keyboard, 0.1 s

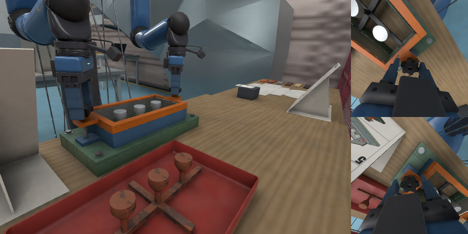R -216 151 415, 0 100 0, -15 0 99, 60. L 8 150 682, 1 100 0, 7 0 100, 54. Base. Camera 279, 2 36 93, 100 -5 0

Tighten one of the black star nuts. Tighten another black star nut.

R> a1 r10 w1 x6 L> r10
